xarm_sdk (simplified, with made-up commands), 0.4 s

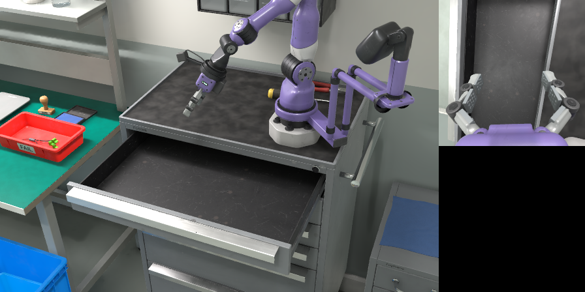R 296 -36 240, 48 -15 -87, -57 -80 -18, 82. Camera 638 1170 963, -27 -78 -56, -94 35 -4
arm.set_servo_cartesian([296.3, -36.0, 240.2, -168.4, -28.0, -41.1])
arm.set_gripper_position(848)

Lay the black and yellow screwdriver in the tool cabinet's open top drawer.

arm.set_servo_cartesian([292.4, -100.5, 230.4, -160.8, -32.2, -77.1])
